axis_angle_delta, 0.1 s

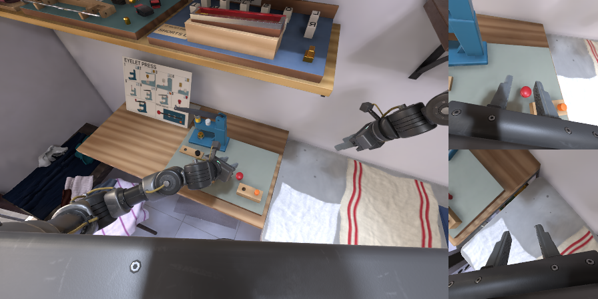R 515 -426 1055, 28 24 -93, 65 -76 0, 44. L 464 -10 976, 58 -48 -66, -58 -81 7, 38. Base. Head 2 57. Camera 120 2 1600, 54 2 -84, 3 -100 0

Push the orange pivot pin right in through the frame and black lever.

right position: 0.0 0.0 0.0
left position: -4.8 -3.4 -2.6; rotation: 0.07 -0.16 -0.98 9.1
base: 0.0 0.0 0.0
head: 0.1 -0.1
